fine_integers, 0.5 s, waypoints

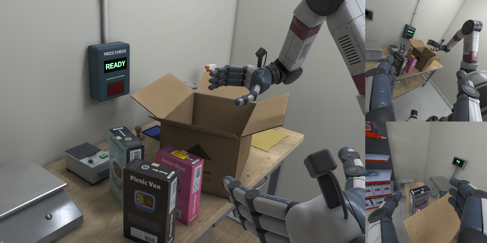R 399 -472 423, 90 39 -18, 42 -88 21, 100, tips 0 -61 145, 23 56 147, 0 56 147, -23 56 147. L 458 72 487, -1 -99 -11, -92 -3 40, 126, tips 0 76 145, 23 -74 147, 0 -74 147, -23 -74 147. Camera 651 402 708, -14 -91 -40, -99 13 7
39865,-47233,42255,-22069,-7142,-19320,9956,0,-6094,14526,2303,5632,14654,0,5632,14654,-2303,5632,14654,45831,7194,48682,14611,-9741,8521,12610,0,7575,14485,2303,-7410,14652,0,-7410,14652,-2303,-7410,14652

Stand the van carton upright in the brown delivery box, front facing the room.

48432,-43096,41047,-21855,-4385,-23644,9076,0,-5429,14454,2303,5278,14661,0,5278,14661,-2303,5278,14661,45838,7215,48697,14605,-9739,8522,12610,0,7575,14485,2303,-7410,14652,0,-7410,14652,-2303,-7410,14652
